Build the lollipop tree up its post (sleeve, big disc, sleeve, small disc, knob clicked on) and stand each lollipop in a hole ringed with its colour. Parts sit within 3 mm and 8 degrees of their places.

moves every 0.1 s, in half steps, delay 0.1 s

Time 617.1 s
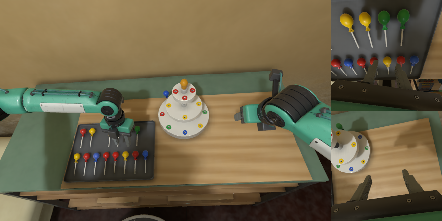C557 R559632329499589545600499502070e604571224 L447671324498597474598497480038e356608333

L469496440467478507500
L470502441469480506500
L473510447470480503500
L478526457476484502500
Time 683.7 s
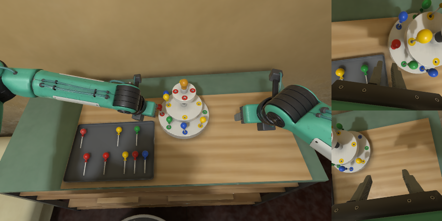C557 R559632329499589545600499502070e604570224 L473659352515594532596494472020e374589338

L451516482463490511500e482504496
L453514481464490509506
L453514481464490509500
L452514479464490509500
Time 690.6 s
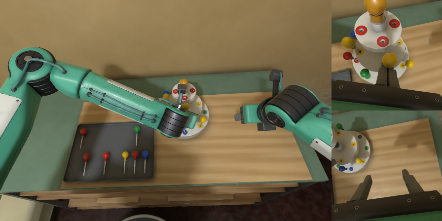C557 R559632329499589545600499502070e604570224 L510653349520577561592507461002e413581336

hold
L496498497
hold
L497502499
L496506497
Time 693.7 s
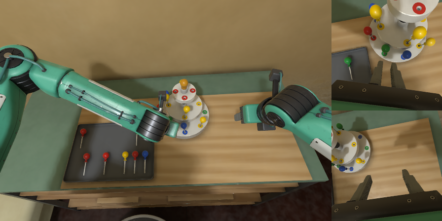C557 R559632329499589545600499503070e604570224 L490656336510589545594506465018e401580338

L398520465461488512505
L398518465462486510500
L398518465461486508500
L398518465461486508500
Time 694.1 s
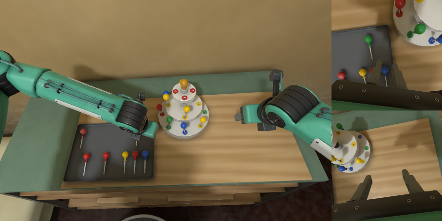C557 R559632329499589545600499502070e604570224 L469660329500598520596505472023e383583339

L400518464461486508505
L402516463460486506500e408524478
L404516464461486503500e409522473
L403514465461486503500
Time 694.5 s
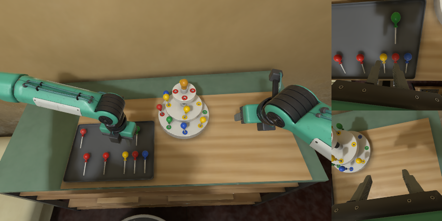C557 R559632329499589545600499503070e604570224 L449664322495600492598503481028e363588336

L403514465461486503504
L404512464463486503500
L407512465463486503505
L410512465462488501500
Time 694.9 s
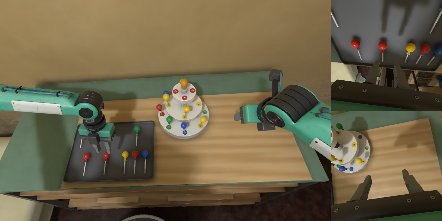C557 R559632329499589545600499503070e604570224 L429667315495593465599501490038e343594328

L414518468463488500500
L417524470465486499500
L432532476472488499500e456514462
L453540481481492499500e476516477
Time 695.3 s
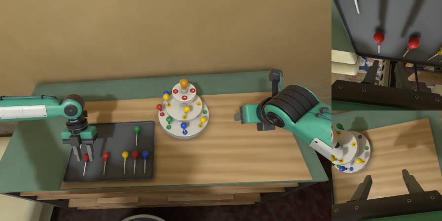C557 R559632329499589545600499503070e604570224 L411672310500581442600499500037e327600317

L475536489491496500500e493516492
L490520494496500500500
hold
hold
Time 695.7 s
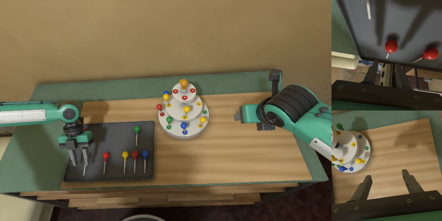C557 R559632330499589545600499502070e604570224 L407678308502577436600499502037e323602313

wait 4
L501498497
hold
hold
hold
L499514498500500500487
L499530498498500501476
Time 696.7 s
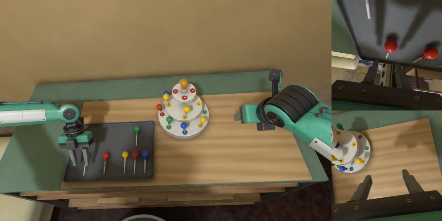C557 R559632329500589545600499502070e604570224 L407677308502577436600499502037e324602313

L499536498
L502530499
L499520498
L499510498
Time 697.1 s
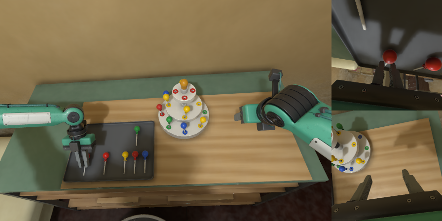C557 R559632329500589545600499502070e604570224 L407683308501576435600500502013e325605315

hold
hold
L501500497500500500495
hold
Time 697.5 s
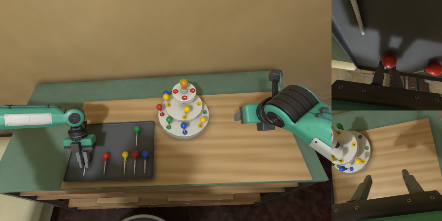C557 R559631329500589545600499502070e604570224 L407685308501577436600500502013e326605315

hold
hold
L499500498502500499493
hold
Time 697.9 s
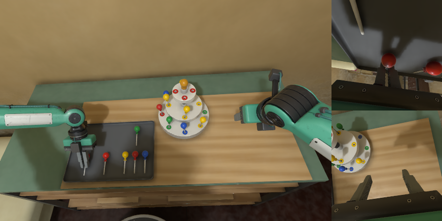C557 R559632329499589545600499502070e604570224 L407685308501576436600500502007e326605315

hold
hold
L502484499501500502500
L503456501503502501500
L513434511509508500500
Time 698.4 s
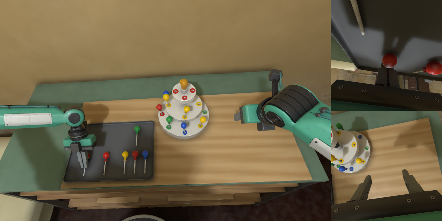C557 R559632329500589545600499502070e604570224 L407685308501577436600500502002e325605315

L532430528515518498500e529464527
L540444535518524499500
L536464532517522497500
L522482520511514499500
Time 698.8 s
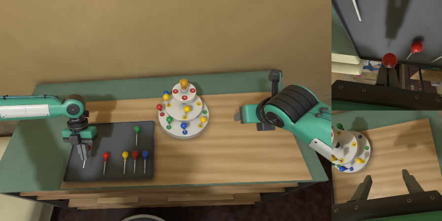C557 R559631329500589545600499502070e604570224 L412672313495582443600499491002e329599318

L508492507506506499500
hold
hold
hold
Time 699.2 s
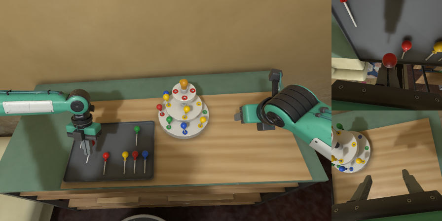C557 R559632329499589545600499503070e604570224 L415670315492585448599499484002e332597321

hold
L511494508503506498500
L522488520510514497500
L536480532518522495500
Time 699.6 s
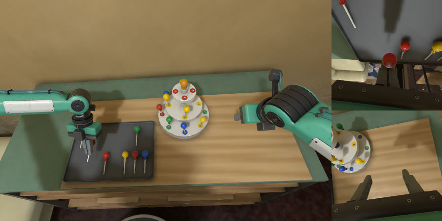C557 R559631329500589545600499502070e604570224 L417669317492586450598498482002e333597321

L548476542521526493500
L553474546525530491500
L554474548524530489500
L554472548523530487500e548476524
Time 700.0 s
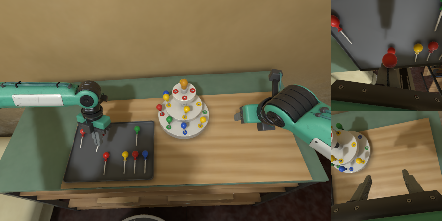C557 R559632329500589545600499502070e604570224 L427664325489593466593498462002e342594327

L555474545523530487500
L555472545522532486500
L555472545521532484500
L556472547520530482500
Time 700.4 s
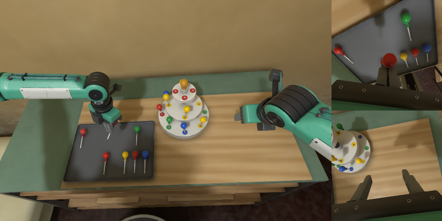C557 R559632329499589545600499502070e604571224 L438659335492598482582496442002e351590331

L556472544520530482500
L557472544519530480500
L556472542516530480500e521494509
L558472543515532478500e521498509
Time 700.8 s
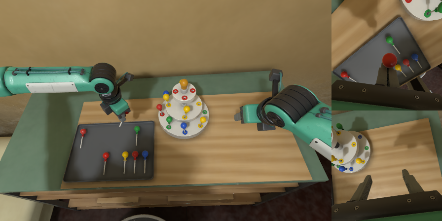C557 R559632329499589545600499502070e604571224 L451653345503600496567495425002e356589333

L557472541513532479500e523498508
L557474541513530479500
L558468543512530477500
L559468540511530475500
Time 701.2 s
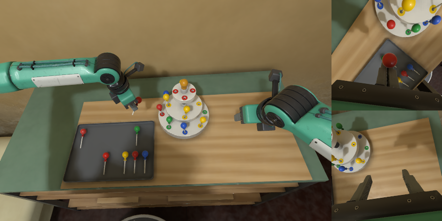C557 R559632329499589545600499502070e604570224 L463648354518598503547494412002e361588335

L558470539509532475500
L558470539507532476500
L555470538507530476500
L557468537506530474500e530514509
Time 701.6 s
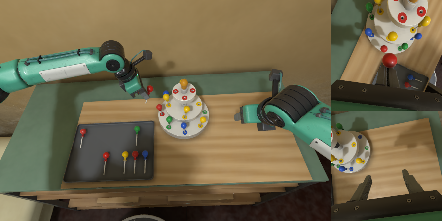C557 R559632329499589545600499502070e604570224 L476642362535593502525493403002e365591336

L557470537504530475500e538520511
L556468535502530474500e543528511
L557468532502532474500e547530511
L557472532500530475500e556528510
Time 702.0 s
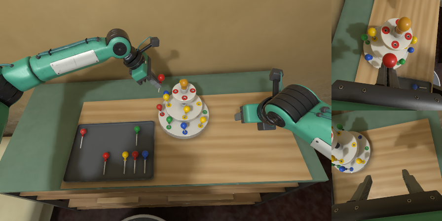C557 R559632329500589545600499502070e604569224 L488635370551586494502492400002e372595338

L558470530498530476500
L558476523499528478500
L561482514498524480500
L560492501498516485500
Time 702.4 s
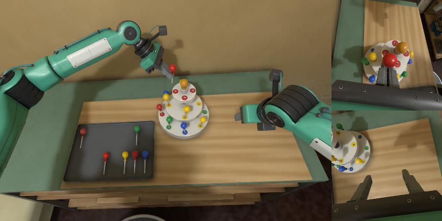C557 R559632329499589545600499502070e604570224 L501630376562576481479492403002e384600340

L554502491500510491500
L531504490500504496500
hold
hold
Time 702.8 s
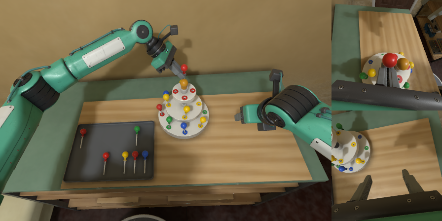C557 R559632329499589545600499502070e604570224 L510631375565572476472493404002e395604340

hold
hold
L499498498
L499500498
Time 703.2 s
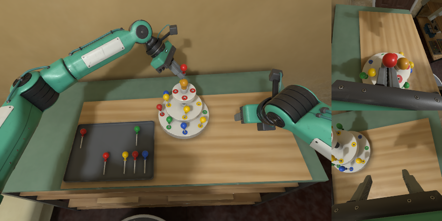C557 R559632329499589545600499502070e604570224 L510631375565572476473493404002e394604340

L498504497
L495508496502500499500
L495508496
L496508497
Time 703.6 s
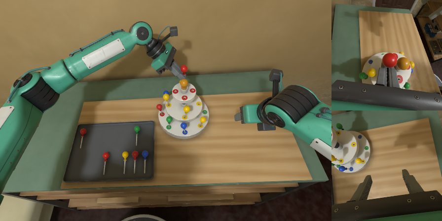C557 R559632329499589545600499502070e604570224 L510632374565572476473493404002e394604340

L498508497
L498508497
L496508497e505498502
L497508499
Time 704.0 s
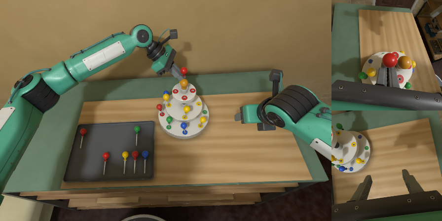C557 R559632329499589545600499502070e604570224 L510634374565572476473493404002e394606340

L497508499
L498508497
hold
hold
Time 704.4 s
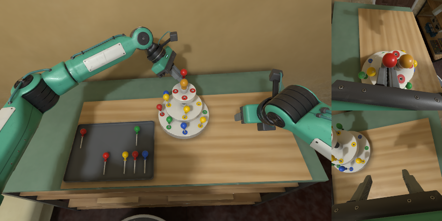C557 R559632329499589545600499502070e604570224 L510636374565572476473493404002e394606340

hold
hold
hold
L495496498
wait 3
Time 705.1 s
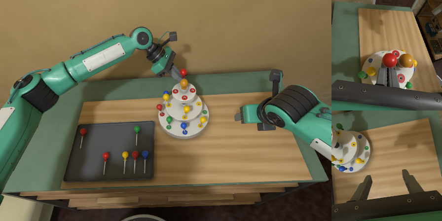C557 R559632329499589545600499502070e604570224 L509636374565572476473493404002e393606340

L498498497500502500511
hold
L497498499500500500500
L497498499
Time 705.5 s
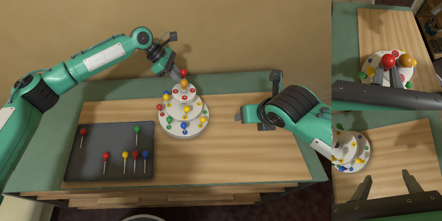C557 R559632329499589545600499502070e604570224 L509636374565572476472493404013e393606340

L493496499
L473482506
L449470510501498502500
L429478503502488508500
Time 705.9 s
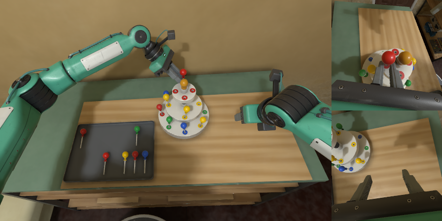C557 R559632329499589545600499502070e604570224 L506634375565572476472493404013e392606340

L418498493504476516500e422474495
L419514486503468521500
L426520482503466521505
L431526479501468522500
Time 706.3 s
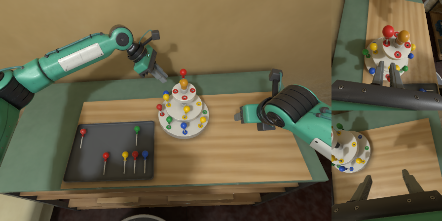C557 R559631329499589545600499503070e604570224 L490634374559580489490493401016e376600339

L431526479499468523500
L431526479496466523500
L432524476496466523500e458474487
Re498500505 L432524476496468523500
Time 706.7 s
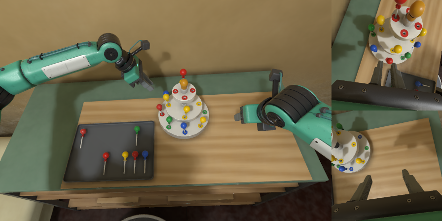C557 R559632329499589545600499502070e604570224 L477640370547588501516493401018e365596336

L429524475495468524505
L429522475494466522500
L428528474492466523500
L431524474491468521500
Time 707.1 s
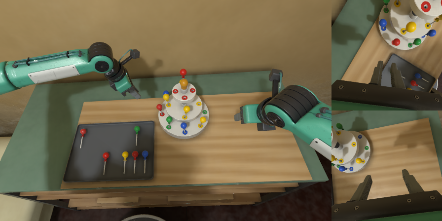C557 R559632329499589545600499503070e604570224 L462645366531595508540494408018e357591333

L433524473488468520500
L429524471488468520500
L429524471488468520505
L431522470486468519500
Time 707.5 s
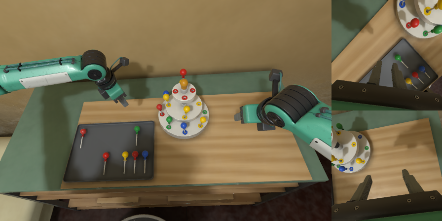C557 R559632329499589545600499502070e604570224 L450650361517598506558495419023e351590331

L431524470485466518500
L431522470484466516500
L431524470482466517500e477502488
L432522469481468515500
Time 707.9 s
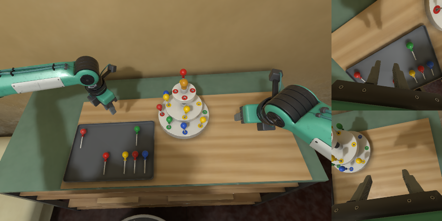C557 R559632329499589545600499503070e604570224 L433656355502600497579496438028e344591328

L434522468483468514504
L433524466482468512500
L433522466479466512505
L434522468478466510500
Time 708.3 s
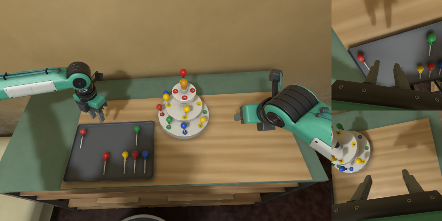C557 R559632329499589545600499503070e604570224 L420661349495598483591498459038e337592324

L434522468478468510500
L436522467479468507500
L438522466478468505500
L441528468480470504500e467512473
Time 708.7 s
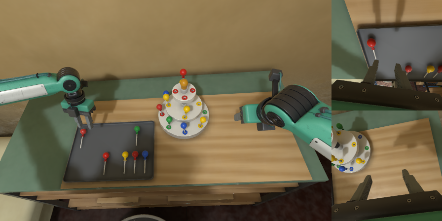C557 R559632329499589545600499503070e604570224 L406666342495594467598499482037e329595318

L448536472480472504500e470508475
L461544478485478502500
L474546487491486500500
L487530493
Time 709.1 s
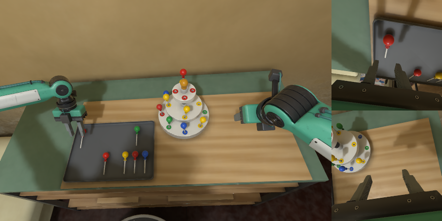C557 R559632329500589545600499502070e604570224 L396674338500589454600500500037e322598312

hold
L501500497500500500500
hold
L501502497500500500487
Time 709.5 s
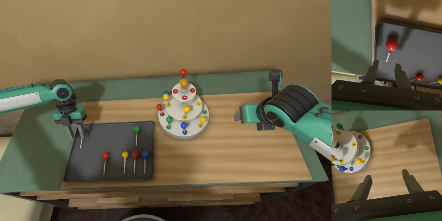C557 R559632329500589545600499502070e604570224 L395677337501589453600500502037e322600312

L502514499
L503528498500500500486
L503536498
L503534498
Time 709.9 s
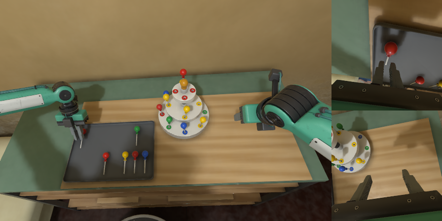C557 R559632329500589545600499502070e604570224 L396681337501588453600500502014e323601312

L501522497
L501510497
L499502498
hold
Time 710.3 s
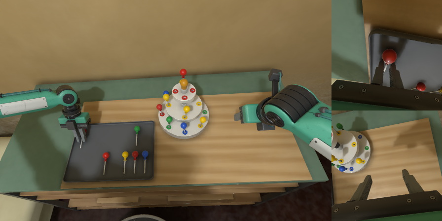C557 R559631329500589545600499502070e604570224 L396686337501588453600500502014e324603313

L499498498500500500495
hold
hold
hold
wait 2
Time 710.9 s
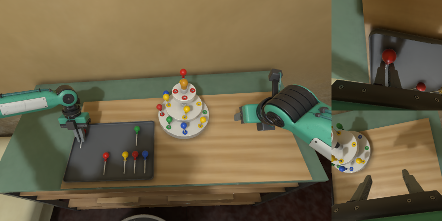C557 R559632329500589545600499502070e604570224 L396686337501588453600500502007e324603313

L501500497500500500493
hold
L501494497
L502472499500502500500
